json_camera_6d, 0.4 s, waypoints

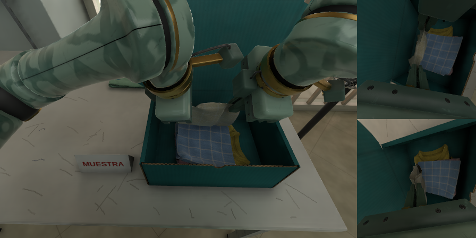R 121 -29 358, -16 25 95, -1 97 -26, 3. L 17 -27 356, 23 26 94, -2 97 -26, 3. Base. Head 0 50. Camera 415, 0 -64 -77
{"right": {"position": [0.121, -0.029, 0.358], "rotation": [0.987, 0.049, 0.151, -0.009, 0.966, -0.258], "gripper": 0.003}, "left": {"position": [0.017, -0.027, 0.356], "rotation": [0.974, -0.040, -0.225, -0.020, 0.966, -0.257], "gripper": 0.003}, "base": [0.000, 0.000, 0.000], "head": [0.000, 0.872]}

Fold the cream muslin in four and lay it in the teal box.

{"right": {"position": [0.121, 0.009, 0.360], "rotation": [0.986, 0.074, 0.151, -0.008, 0.917, -0.400], "gripper": 0.005}, "left": {"position": [0.017, 0.011, 0.358], "rotation": [0.977, -0.072, -0.201, -0.016, 0.914, -0.406], "gripper": 0.006}, "base": [0.000, 0.000, 0.000], "head": [0.001, 0.869]}
